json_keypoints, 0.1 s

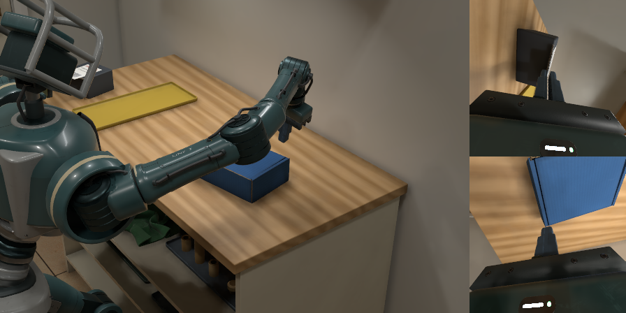R 608 -119 155, 11 26 -96, -24 94 23, 0. L 394 737 80, 96 20 -17, 17 4 99, 5. Base. Camera -385 -1276 964, 51 70 -50, 81 -59 0
{"right": {"points": [595.1, -150.5, 269.6, 610.3, -128.2, 152.2, 605.5, -109.3, 156.9]}, "left": {"points": [278.8, 712.3, 100.9, 396.5, 737.4, 92.4, 392.4, 736.5, 67.9]}, "base": [0.0, 0.0, 0.000]}

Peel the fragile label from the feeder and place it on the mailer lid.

{"right": {"points": [595.1, -150.5, 269.6, 610.4, -128.3, 152.2, 605.5, -109.1, 156.9]}, "left": {"points": [279.1, 712.4, 100.8, 396.4, 737.5, 90.1, 393.0, 736.7, 70.1]}, "base": [0.1, 0.1, 0.000]}
